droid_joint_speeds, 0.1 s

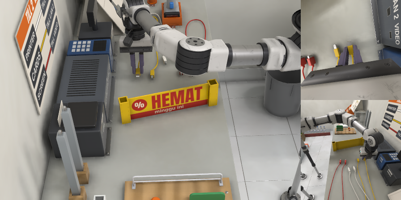R joints -26 100 97 87 86 100 25, 778 -97 31, -4 29 -95, 99 10 -1, 15. Torso joints 537. Base. Camera 522 1118 1049, 13 -72 -69, -99 -13 -5

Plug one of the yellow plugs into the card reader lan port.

[0.01, 0.21, -0.14, 0.01, -0.04, 0.11, 0.42, 0.93, -0.001, 0.000, 0.000, 0.00]
